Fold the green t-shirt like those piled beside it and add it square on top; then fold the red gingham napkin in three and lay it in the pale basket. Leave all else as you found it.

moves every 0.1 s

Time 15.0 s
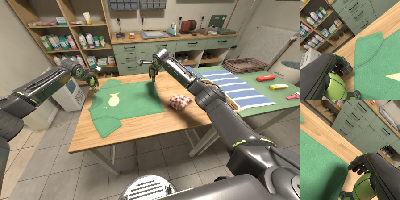C545 R508600404500600500479500598057t515513624i521584626m504585625r488584622l473586609e564573327 L415605386500600500520500402049t515485624i521421625m504421625r488420622l472418609e398560288 E488545

R498511503t500503500i500498500m500499500r500495500l500495500
R498509503t501517498i500491499m500497499r500496500
R499508502t500502500i500499500m500499500
R500506502t501513498i500491499m500492500
R500504501t499492500i500501500m500497500
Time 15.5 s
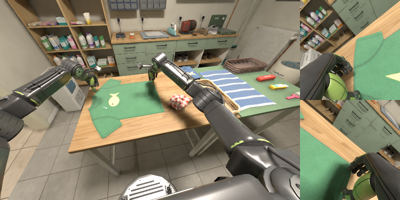C545 R507605406500600500479500598039t516524624i521576625m504579625r488580622l472582609e563574327 L415605386500600500520500402049t515485624i521421625m504421625r488420622l472418609e398560288 E488545

Rm500498500
R500500499
hold
R501499499
hold
R501500499 L501500499
R501502499 L501502499
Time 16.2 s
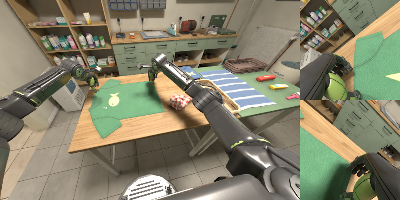C545 R507606406500600500479500598050t515514624i521579625m504579625r488580622l472582609e562575326 L415605386500600500520500402049t515485624i521421625m504421625r488420622l472418609e398561288 E488545

R501505500 L501505500
R501507500 L501507500
R500508500 L502508499
R501508500 L502508499
R501507500 L501507500
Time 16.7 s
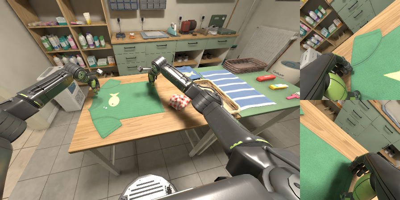C545 R507610406500600500479500598050t515514624i521579625m504579625r488580622l472582609e562577326 L416610387501600500520500402049t515485624i521421625m504421625r488420622l472418609e398563288 E488545

R501507500 L501507500
R500508500 L501508499
R501508500 L501507499
R501505500 L501505500
R501502499 L502503500
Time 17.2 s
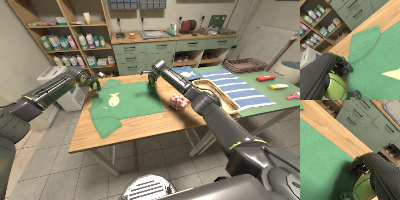C545 R507614407500600500479500598050t515514624i521579625m504579625r488580622l472582609e562579325 L416614387500600500520500402049t515485624i521421625m504421625r488420622l472418609e399565289 E488545

R501501499 L501501499
hold
Rt501500501
hold
Rm499501501
hold
Ri500501500
Rm500501500 L502498500
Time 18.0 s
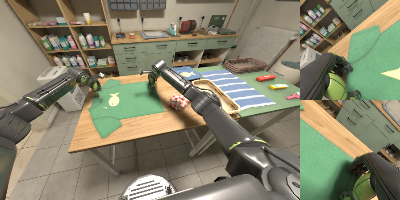C545 R507614407500600500479500598050t515514625i521579625m504579626r488580622l472582609e562579326 L416615387500600500520500402049t515485624i521421625m504421625r488420622l472418609e399565289 E488545

hold
L501499499
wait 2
Ri501501501
Rt500501500i500500501r500496500l500496500 L501500499t500499500r500502500l500502500
Rt501509499i500496500m500498500r500494500l500494500 Lt500494500i500503500m500502500
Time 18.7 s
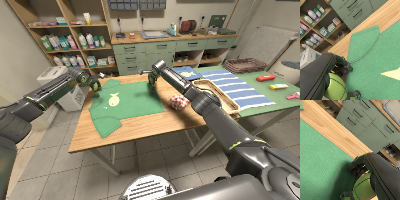C545 R507614407500600500479500598050t515514625i521579626m504579625r488579622l472581609e562579326 L416615387500600500520500402049t515485624i521421625m504421625r488420622l472418609e399565289 E488545

Rt501517497i500491498m500495499 Lt500499500i500501500m499500500r500503500l500503500
Rt501520496i500489498m500493499r500496500l500496500 Lt500493500i500504500m500502500r500505500l500505500
Rt501513498m500494499r500496500l500496500 Lt501487498i500507499m500504499r500506500l500506500
Rt500503500i500496500m500496500r500495500l500495500 Lt501480496i500511499m500507499
Rt499497501i500499500r500495500l500496500 L500499499t501482496i500510499m500507499r500504500l500504500
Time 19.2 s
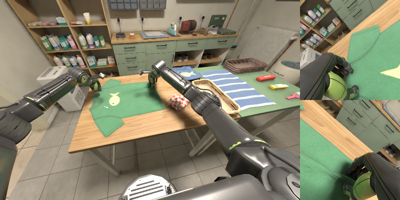C545 R507614407500600500479500598022t516534622i521569624m504571624r488571622l472573609e562579325 L416615387500600500520500402028t516470623i521429625m504426625r488427622l472425609e399565289 E488545

Rt499495502i500501501m500500501r500499500l500499500 Lt500492498m500506499r500505500l500505500
Rt499491502i500503501m500502501r500503500l500503500 Lt499516503i500494501m500498501r500497500l500497500
Rt499489502i500505501m500503501r500506500l500505500
Rt500490501
Rt500491501i500504501
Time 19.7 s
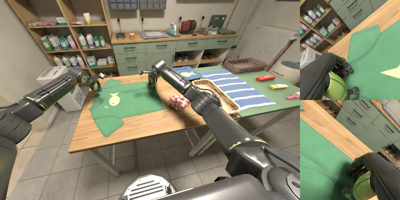C545 R507614407500600501479500598034t515523624i521572625m504573625r488574622l472575609e562579326 L416615387500600500520500402036t515478624i521427625m504427625r488426622l472424609e399565289 E488545

Ri500503500m500502500 Li500499500
R501499499t500494500
Rt500496500
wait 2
Rt500500501
Rt500499500i500502500m500502500r500501500l500502500
Rt500499500 L500500499
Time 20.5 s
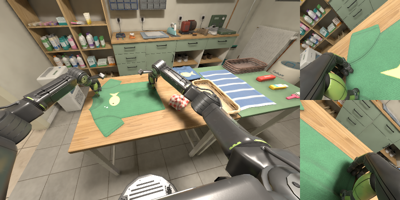C545 R507614407500600500479500598043t515517625i521575625m504575625r488575622l472576609e562579326 L416615387500600500520500402038t515480624i521426625m504426625r488425622l472424609e399565289 E488545

R500500499t500501499i500501500m500501500r500497500l500497500 L500501499t500499500r500504500l500504500
Rt501511499i500495500m500497500r500495500l500495500 Lt500493499i500504499m500502499r500506500l500506500
Rt501522496i500489499m500494499 Lt501486497i500507499m500504499
Rt503531491i500484497m500491498 Lt501482496i500509498m500505499r500503500l500503500
Rt502523493i500487497m500491498r500496500l500496500 Lt501484496i500509498m500505499r500503500l500502500
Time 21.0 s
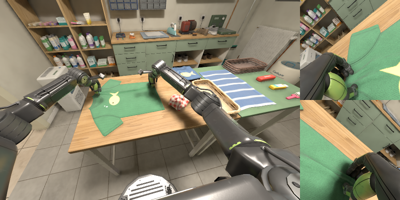C545 R507614407500600500479500598023t516532622i521569625m504572624r488570622l472573609e562579326 L416616387500600500520500402025t516471623i521431624m504429624r488431622l472429609e399566289 E488545

Rt500506499i500494499m500494500r500494500l500494500 Li500506499m500505499r500503500l500503500
Rt499495503i500499501 Lt500498500r500504500l500504500
Rt499491504i500502501m500501501r500498500l501498500 Lt500504502i500500501m500502501r500504500l500504500
Rt499485504i500506501m500504501r500503500l501503500 Lt499506503i500499501r500504500l500504500
Rt499483504i500508501m500505501r500505500l500505500 L501499499t499506502i500498501
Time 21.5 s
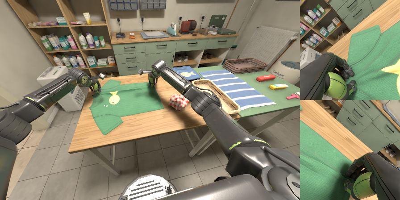C545 R507614407500600500479500598012t516537622i521563624m504566624r488566622l473568609e562579325 L416616387500600500520500402011t516462622i521438624m504435624r488437622l472435609e399566289 E488545

Rt499485503i500507501m500504501r500505500l500505500 Lt499505502i500499501r500503500l500503500
Rt499488502i500506501
Rt499493502i500501501m500499501r500499500l500499500 Lt500504501
Rt499495501i500498500m500499500 Lt500504501i500498500r500499500l500499500
Rt500505500i500498500r500495500l500495500 Lt500506501i500497500m500498500r500495500l500495500
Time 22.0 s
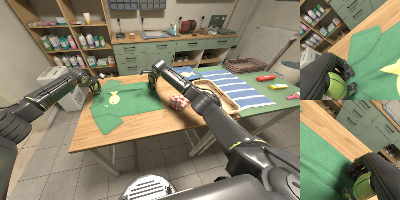C545 R507614407500600500479500598030t515523625i521569625m504568625r488569622l472571609e561578326 L416616387500600500520500402016t515467623i521437625m504435625r488440622l472437609e399566289 E488545

Rt501513497i500496499m500498499r500495500l500495500 Lt500507502i500496501m500498501r500493500l501493500
Rt501517496i500494499m500497499 Lt500504501i500498501m500499501r500496500l501496500
Rt502519494i500492498m500495499r500498500l500498500 Lt500504501
Rt501511496r500498500l500498500
Rt500507498i500495499m500496500r500498500l500498500 Lt500501500r500504500l500504500
